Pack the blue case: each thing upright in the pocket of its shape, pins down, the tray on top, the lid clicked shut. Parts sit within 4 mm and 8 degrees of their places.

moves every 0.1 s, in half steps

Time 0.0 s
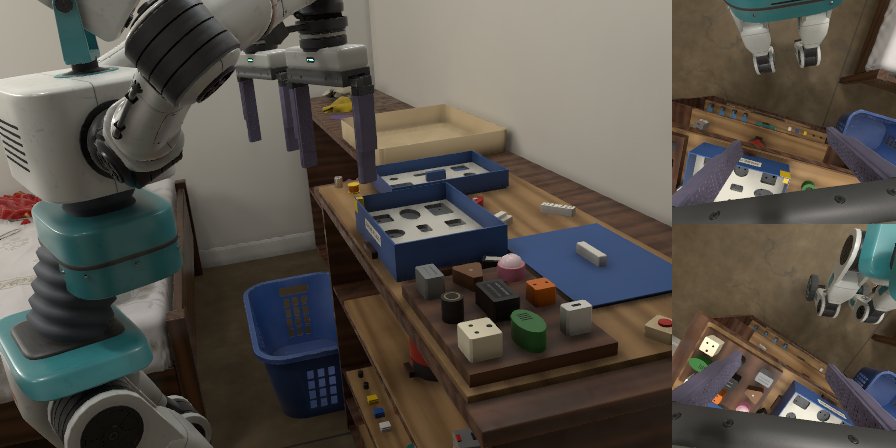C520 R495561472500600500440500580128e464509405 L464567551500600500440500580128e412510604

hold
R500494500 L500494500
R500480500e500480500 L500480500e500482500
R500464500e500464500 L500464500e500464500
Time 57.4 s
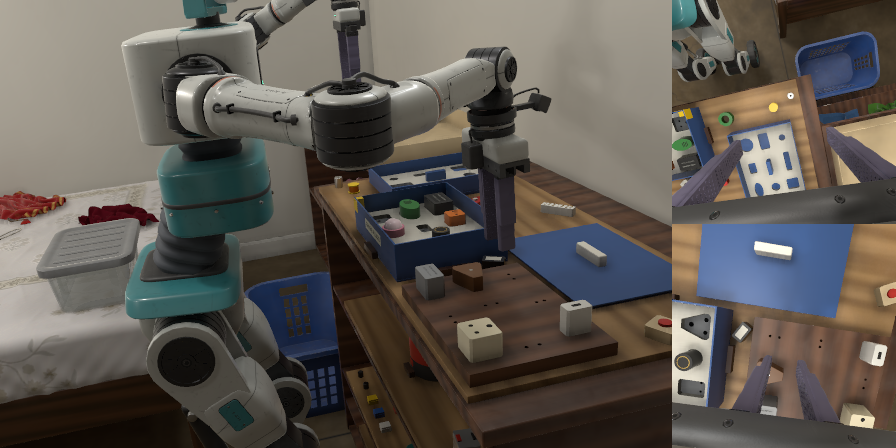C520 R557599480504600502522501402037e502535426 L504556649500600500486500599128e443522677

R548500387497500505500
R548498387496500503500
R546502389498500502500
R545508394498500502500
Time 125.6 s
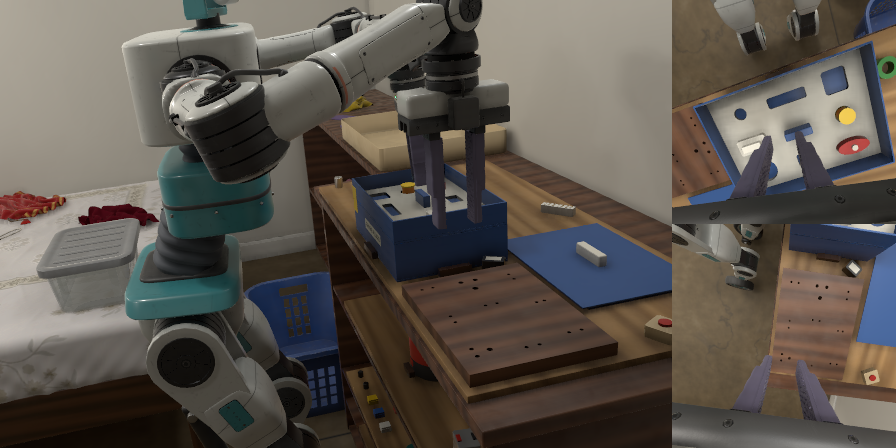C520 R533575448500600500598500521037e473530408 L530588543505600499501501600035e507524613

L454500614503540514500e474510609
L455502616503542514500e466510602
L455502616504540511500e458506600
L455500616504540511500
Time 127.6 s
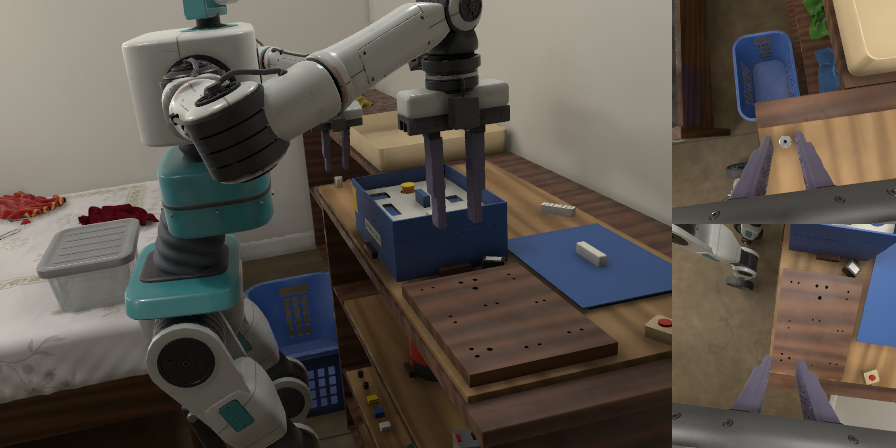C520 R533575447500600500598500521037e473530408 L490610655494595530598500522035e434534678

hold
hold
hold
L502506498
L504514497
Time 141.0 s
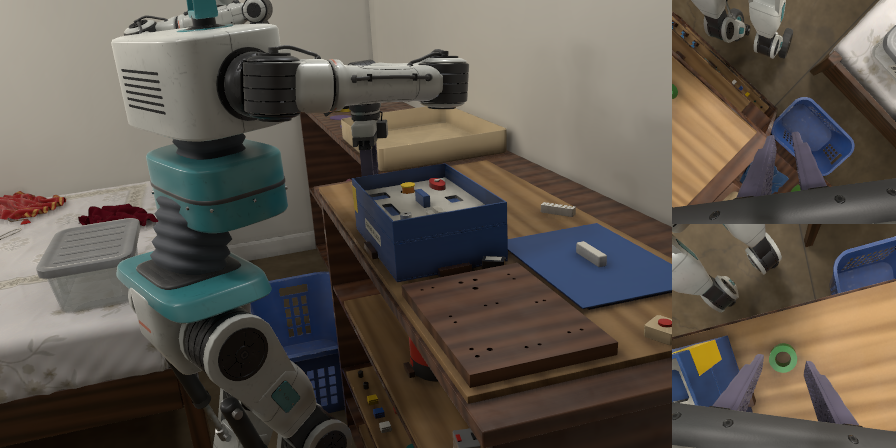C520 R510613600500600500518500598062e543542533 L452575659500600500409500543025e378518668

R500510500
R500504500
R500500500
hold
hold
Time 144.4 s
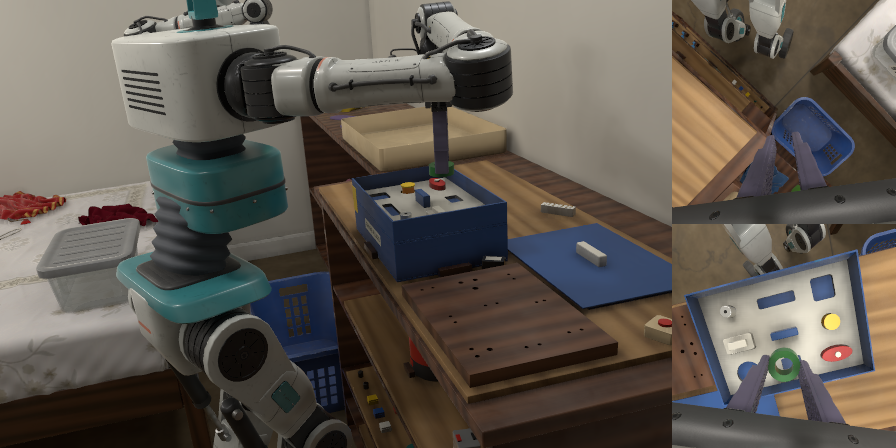C520 R545585543500600501517499599045e545531468 L452575659500600500409500543025e378519668

R554526409
R538546437
R522558467
R509548486
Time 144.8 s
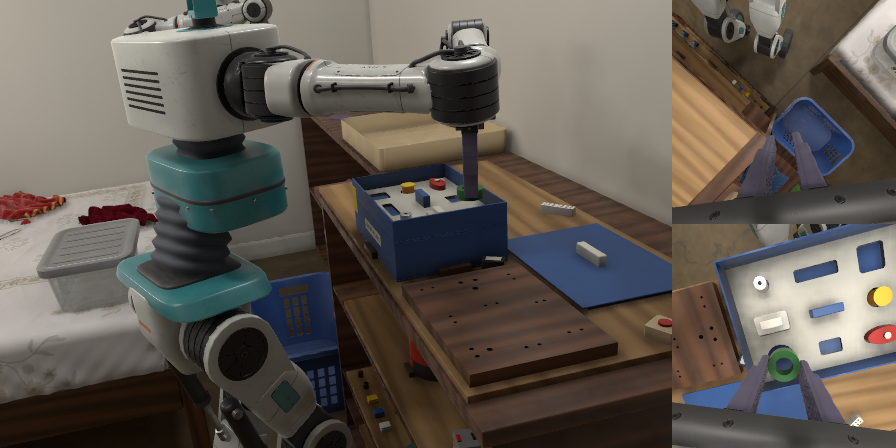C520 R553592529500600500517500599045e538533455 L452575659500600500409500543025e378518668

R501530496
hold
hold
R500500500
hold
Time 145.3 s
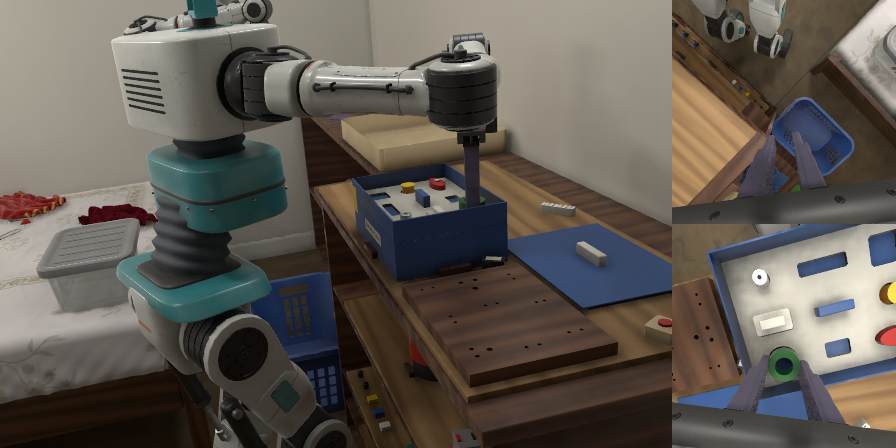C520 R554598528500600500517500599045e537534455 L452575659500600500409500543025e378518668

hold
R500504500
R502506501
R503508499
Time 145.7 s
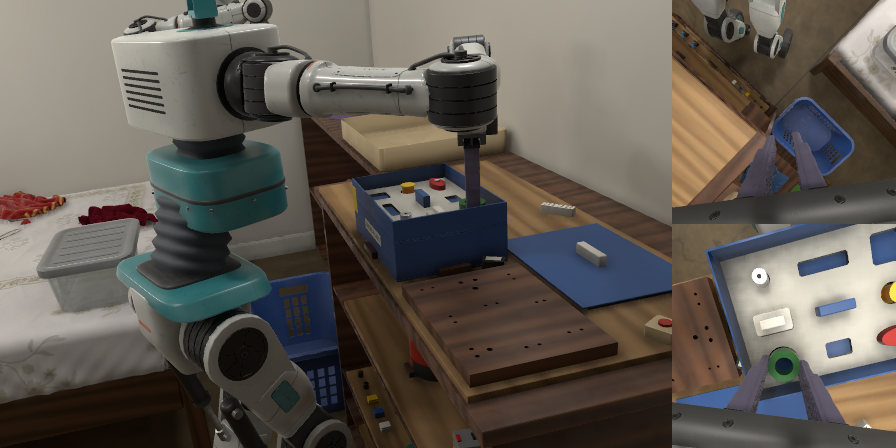C520 R554598528500600500517500599045e537534455 L452575659500600500409500543025e378518668

R503508499
R500508500
R500510500
R500510500
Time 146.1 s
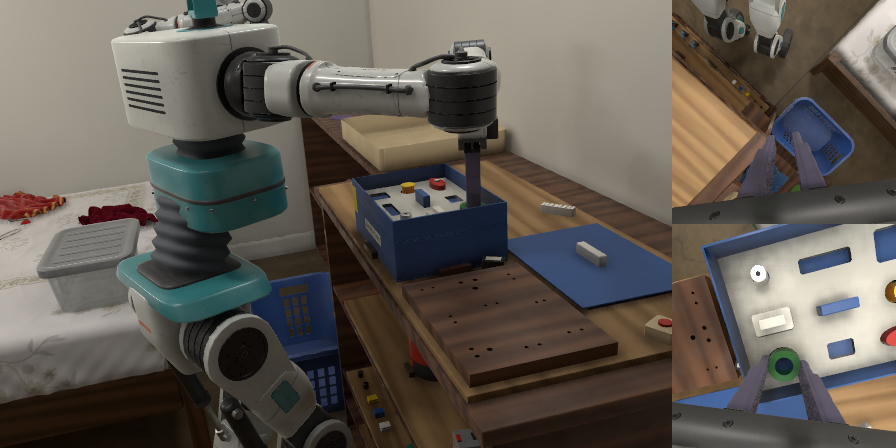C520 R554600528500600500517500599045e537534455 L452575659500600500409500543025e378518668

R500508500
hold
hold
R500502500500500500510
R500502500500500500506
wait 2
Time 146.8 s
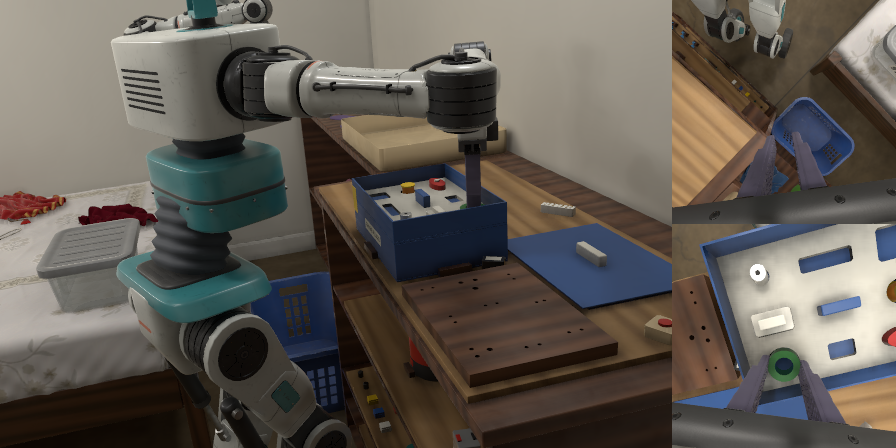C520 R554601528500600500517500599045e537534455 L452575659500600500409500543025e378518668

hold
hold
R500494500
R500480500
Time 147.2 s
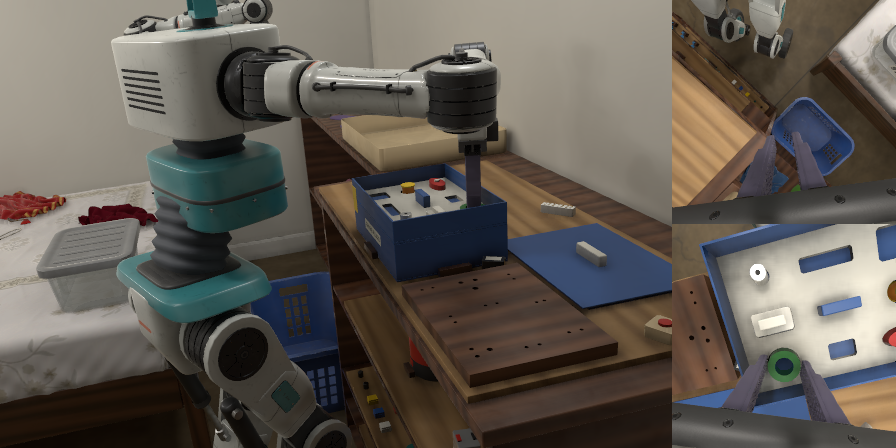C520 R554601528500600500517500599051e537534455 L452575659500600500409500542025e378518668

R500460500
R500440500
R501442496500504500500
R506464487498510499500
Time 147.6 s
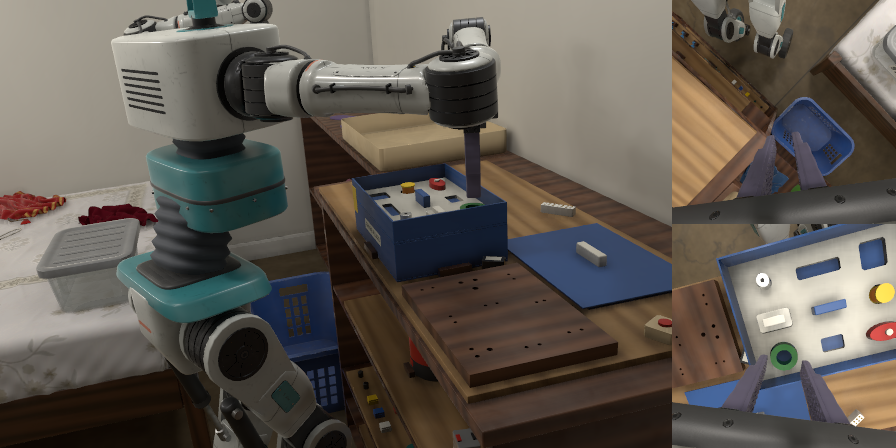C520 R554591528500600500517500598051e537532455 L452575659500600500409500542025e378518668

R523486464498528499503
R542496434499552497500
R555502409499570497500
R560504398499580497500
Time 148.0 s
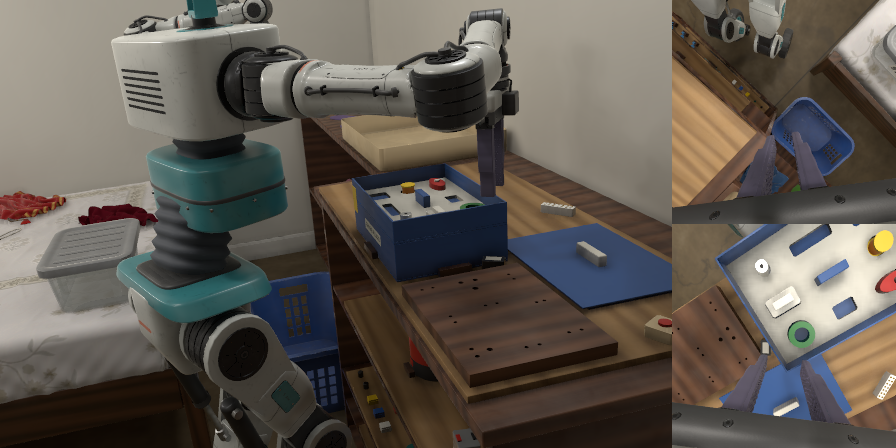C520 R562588515501600499551500586053e531532447 L452575659500600500409500543025e378518668

R563512395497584497500
R564522393497584497500
R562534392495584496500
R562540392494584498500
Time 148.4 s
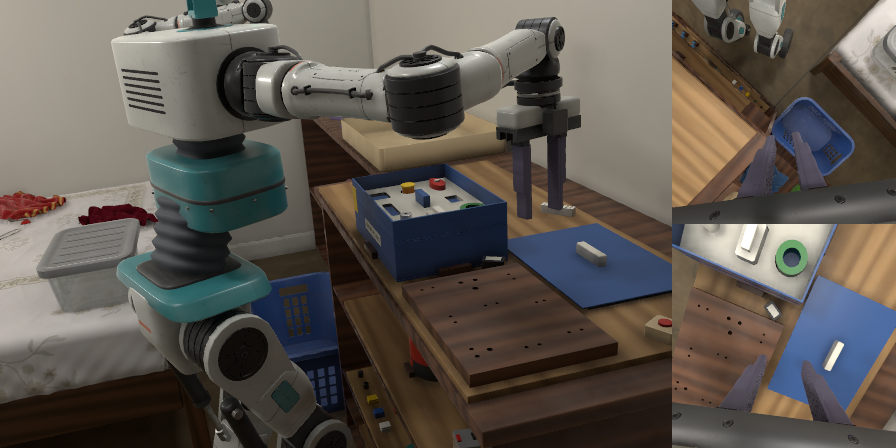C520 R576593491501600496592500538054e523531439 L452575659500600500409500543025e378518668

R562542392494584498500
R562544392494582498500
R562544394496582499500
R561544396496584499500
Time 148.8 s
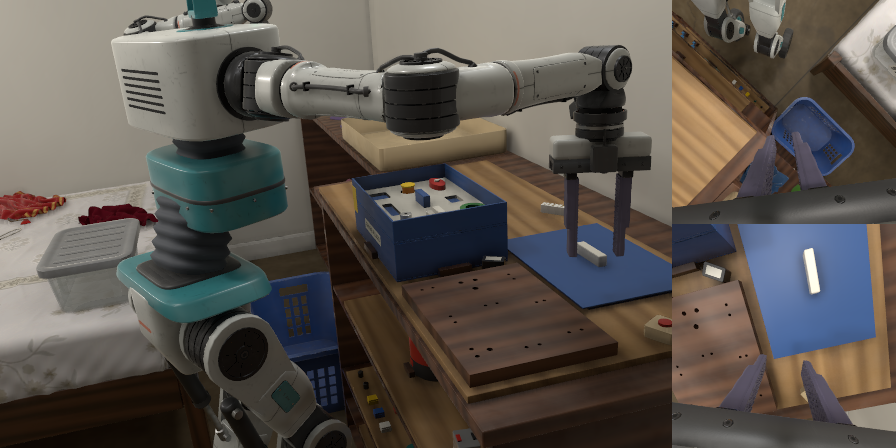C520 R589602468497600493597501476054e523532440 L452575659500600500409500543025e378518668

R560542398496582501500
R558540404496576501500
R547532425496560499500e540510539
R528520455496538499500e528504529
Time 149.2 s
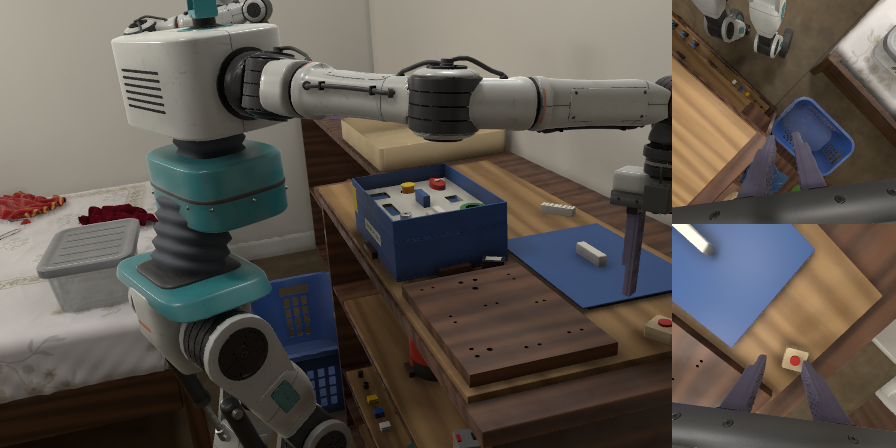C520 R600610449492599494572502431054e532535447 L452575659500600500409500543025e378518668

R515508480496518499500
hold
R504502501
hold
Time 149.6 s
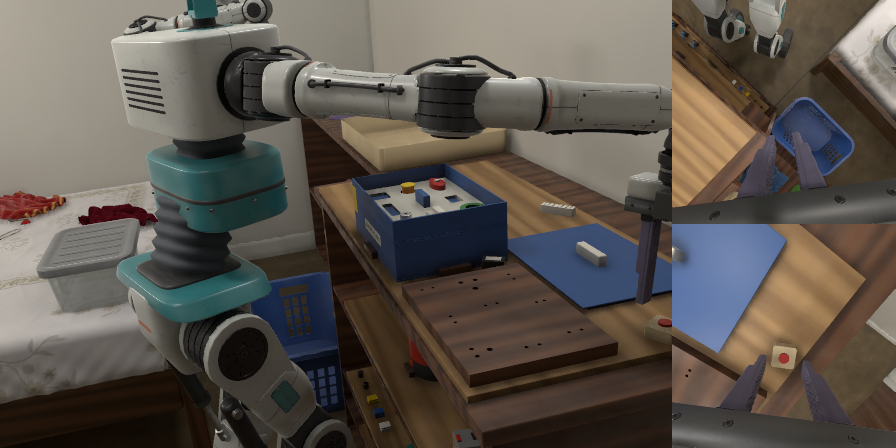C520 R602612444491599493563500422054e534535450 L452575659500600500409500543025e378518668

hold
R499506502
R499512502501498498500
R499526502
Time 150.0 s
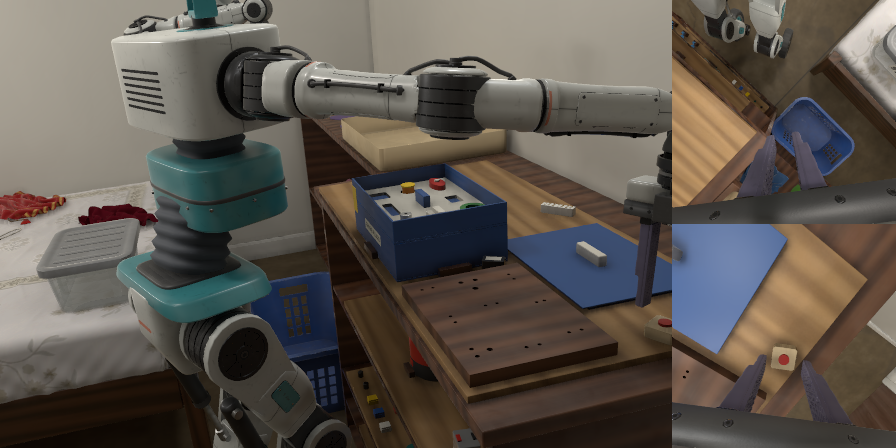C520 R602613445492599493563500423054e533535450 L452575659500600500409500542025e378518668

R500536500
R502532501
R502518501500500500460
R500506500500500500460
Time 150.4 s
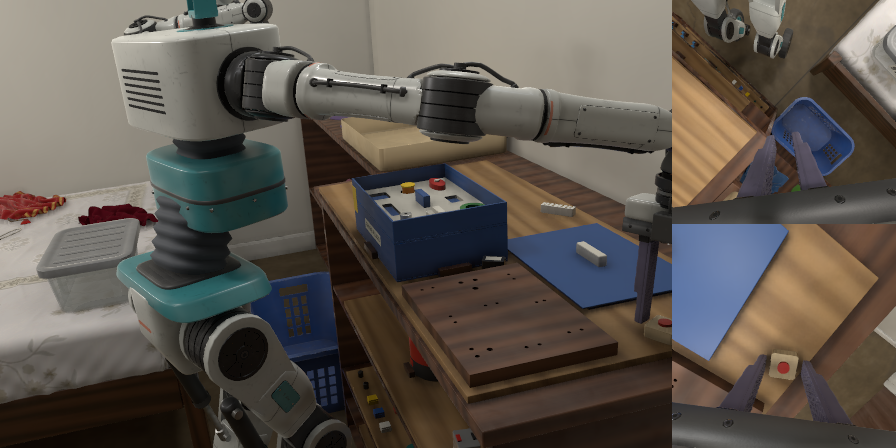C520 R603620445492599493564500423054e534537451 L452575659500600500409500543025e378518668

R500502500500500500460
hold
R500500500500500500460
R499500502500500500490
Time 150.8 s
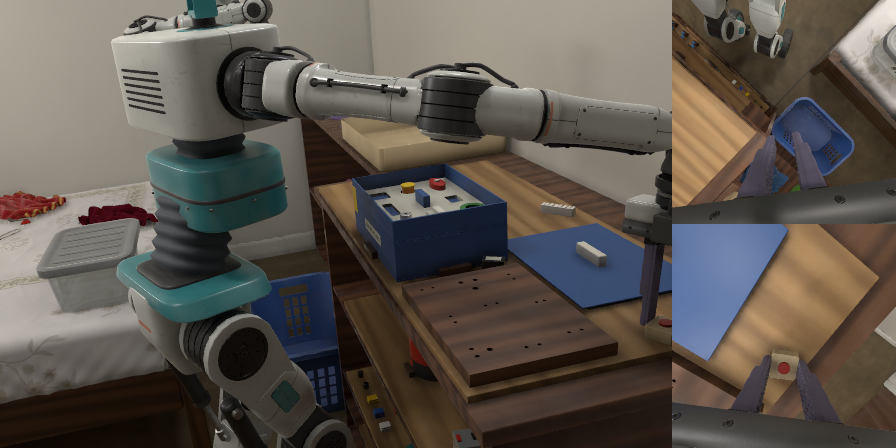C520 R603620445492599493564500423039e534537451 L452575659500600500409500543025e378518668

R500498500500500500490
R500488500500500500490
R500472500
R496436505
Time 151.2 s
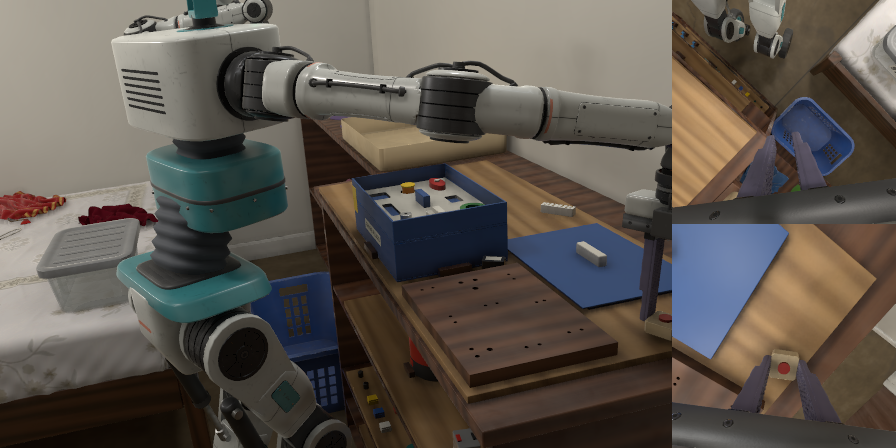C520 R603617445492599493564500423039e534536450 L452575659500600500409500543025e378518668

R489404513500502500500
R469386540500504500500
R449384567499508502500
R433404585499510502500
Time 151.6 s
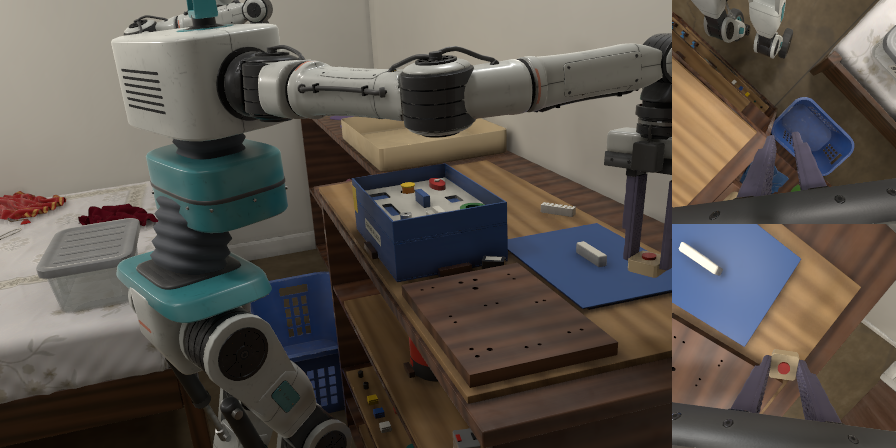C520 R597594453493600493561499421039e528532443 L452575659500600500409500543025e378518668

R425432597501512503500
R423464602501512504500
R423488602502512505500
R423500602503512503500
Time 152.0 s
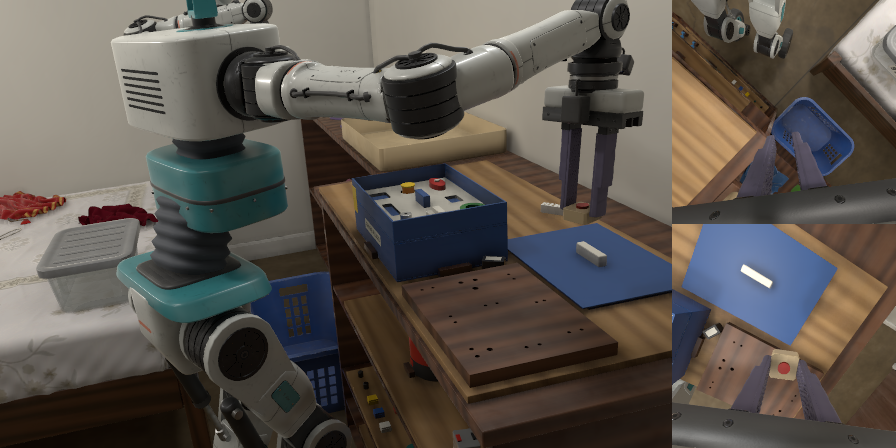C520 R583584471493599493555498417039e523531439 L452575659500600500409500542025e378518668

R422502604501512503500
R420502604501512503500
R420502604501512503500
R422502604503512503500
